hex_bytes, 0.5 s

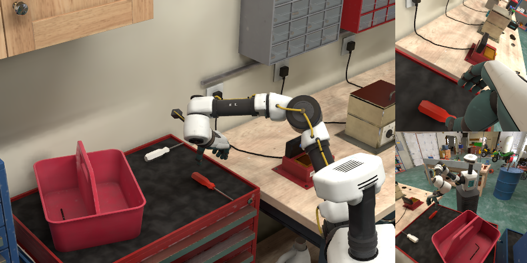R 51 1088 1765, -13 96 26, 71 -9 70, 57, tips 15 11 125, 21 83 125, 4 83 125, -12 84 122, -27 82 111. Camera 1205, 1 49 87, 100 -2 0

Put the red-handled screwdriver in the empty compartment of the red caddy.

87F7F09B46EF73B89A667800800800800800800800800800800800800800800800
